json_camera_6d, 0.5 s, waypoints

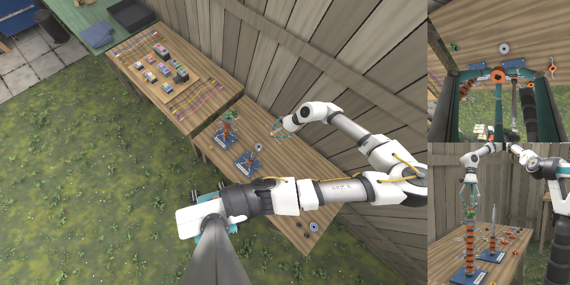R 344 -52 942, -21 26 94, -3 96 -28, 34, tips 0 -24 198, 19 12 199, -20 12 199. Base. Camera 1163, -1 -36 -93
{"arm": {"position": [0.344, -0.052, 0.942], "rotation": [0.976, 0.091, 0.197, -0.033, 0.960, -0.277], "gripper": 0.034, "thumb": [0.000, -0.024, 0.198], "index": [0.019, 0.012, 0.199], "middle": [-0.020, 0.012, 0.199]}, "base": [0.000, 0.000, 0.000]}

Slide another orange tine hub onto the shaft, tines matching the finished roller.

{"arm": {"position": [0.255, 0.018, 0.843], "rotation": [0.946, -0.138, 0.293, 0.222, 0.935, -0.276], "gripper": 0.019, "thumb": [0.000, -0.016, 0.196], "index": [0.009, 0.006, 0.196], "middle": [-0.008, 0.004, 0.195]}, "base": [0.000, 0.000, 0.000]}
